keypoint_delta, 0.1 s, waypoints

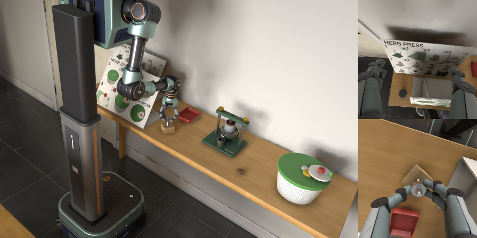R 42 1005 1498, 0 100 0, -94 0 33, 22, tips 0 -19 145, 12 20 146, -12 20 147. L -271 701 1924, 28 87 41, 82 0 -57, 126, tips 0 75 145, 12 -74 147, -12 -74 147. Base. Camera 1862, 6 55 83, 100 -10 0

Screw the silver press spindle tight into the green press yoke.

R501487501486500504513500494t500508498i500495498m500492498 L500499501499502498498502498 B500500500
